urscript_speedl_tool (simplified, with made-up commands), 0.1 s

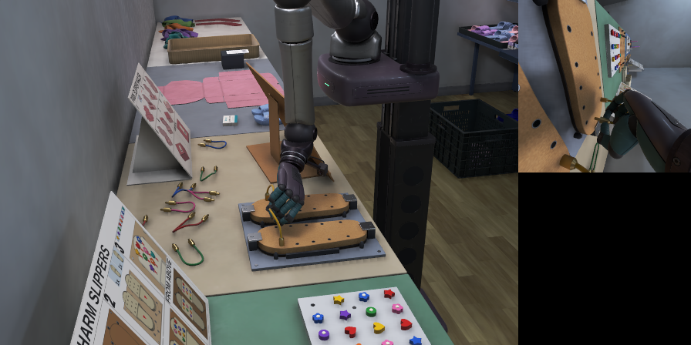R 1 630 1100, -65 71 -28, 38 -2 -92, 0, tips 17 36 105, 19 56 107, 7 45 63, -10 43 56, -22 42 51. Base. Camera 689, -2 42 91, 100 4 0

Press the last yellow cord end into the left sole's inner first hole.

speedl(in_tool([0.010, -0.029, 0.003, -0.14, -0.53, 0.13]), a=5)
rq_move(255)
set_thumb([0.000, 0.000, 0.000])
set_index([0.000, 0.000, 0.000])
set_middle([0.000, 0.000, 0.000])
set_ring([0.000, 0.000, 0.000])
set_little([0.000, 0.000, 0.000])
set_base([0.000, 0.000, 0.00])
